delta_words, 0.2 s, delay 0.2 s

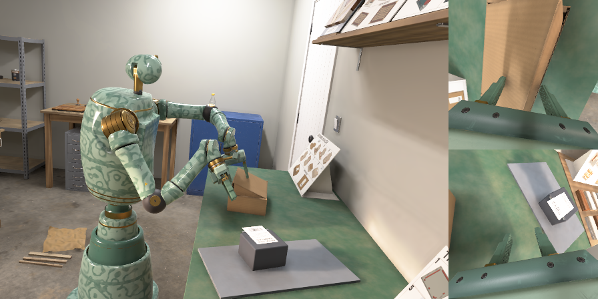R 82 502 1275, 52 74 -44, -1 -50 -86, 47. L 118 523 1568, 36 93 -5, -93 36 10, 71. Base. Camera 632, 2 24 97, 100 -10 0

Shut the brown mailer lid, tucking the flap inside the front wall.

R right 21 up 7 near 55 tipnear 9 ccw 4 tipleft 25 L left 14 down 24 away 1 tipaway 1 tipleft 11 open 4 B500500500
